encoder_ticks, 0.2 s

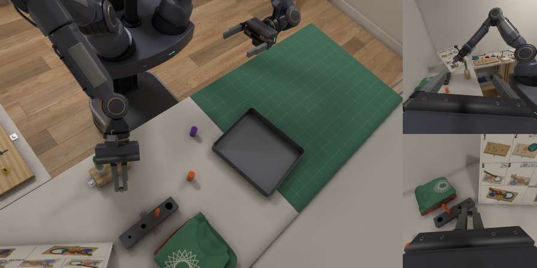R joints 39 27 24 103 63 -30 101, 581 -459 949, 68 -41 -61, -51 -86 0, 11. L joints 9 28 1 95 60 86 44, 457 78 1099, -10 -99 -11, -97 13 -22, 110. Torso joints 474. Base. Camera 816 -561 1726, -25 44 -86, 65 73 18
2489,2356,2322,3215,2765,1712,3202,11,2148,2371,2063,3126,2731,3031,2546,110,474,0,0,2048

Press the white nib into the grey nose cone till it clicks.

2527,2258,2342,3351,2701,1735,3282,0,2148,2371,2063,3126,2731,3031,2546,110,474,0,0,2048
